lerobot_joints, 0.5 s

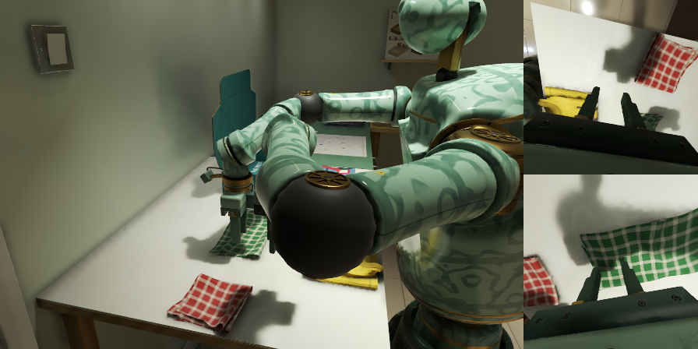R joints 104 -3 -101 70 122 -96 101, 530 63 822, 0 -1 -100, 1 -100 1, 37. L joints 110 56 -94 135 -121 107 133, 388 207 895, 0 0 -100, 100 -3 0, 39. Torso joints 212. Base. Camera 284 767 1266, 24 -90 -37, -97 -26 0
{"right_j1.pos": 103.7, "right_j2.pos": -2.8, "right_j3.pos": -101.0, "right_j4.pos": 69.9, "right_j5.pos": 122.5, "right_j6.pos": -95.7, "right_j7.pos": 100.7, "right_grip.pos": 34, "left_j1.pos": 110.5, "left_j2.pos": 56.1, "left_j3.pos": -93.7, "left_j4.pos": 135.2, "left_j5.pos": -120.6, "left_j6.pos": 107.4, "left_j7.pos": 133.1, "left_grip.pos": 36, "t1.pos": 211.6, "forward.pos": 0.0, "left.pos": 0.0, "turn_left.pos": 0.0}

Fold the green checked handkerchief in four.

{"right_j1.pos": 102.6, "right_j2.pos": -3.4, "right_j3.pos": -101.3, "right_j4.pos": 69.1, "right_j5.pos": 121.3, "right_j6.pos": -94.8, "right_j7.pos": 100.4, "right_grip.pos": 34, "left_j1.pos": 110.2, "left_j2.pos": 56.0, "left_j3.pos": -93.3, "left_j4.pos": 135.9, "left_j5.pos": -120.5, "left_j6.pos": 107.9, "left_j7.pos": 135.5, "left_grip.pos": 38, "t1.pos": 211.6, "forward.pos": -0.1, "left.pos": 0.0, "turn_left.pos": 0.0}
